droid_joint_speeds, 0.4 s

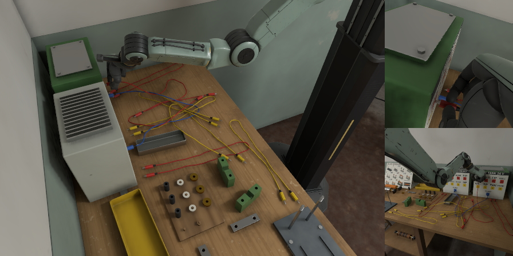R joints -5 39 66 -35 -82 89, 827 -46 162, 36 7 -93, 19 -98 0, 0, tips 21 42 129, 25 67 131, 8 54 76, -14 51 67. Torso joints 730. Base. Camera 647 813 827, -10 -66 -74, -99 15 -1

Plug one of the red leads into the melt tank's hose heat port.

[-0.01, 0.04, -0.08, -0.01, 0.03, 0.03, 1.00, 0.002, 0.016, -0.011, 0.002, -0.012, -0.010, 0.000, 0.000, 0.000, 0.000, 0.000, 0.000, 0.000, 0.000, 0.000, 0.000]
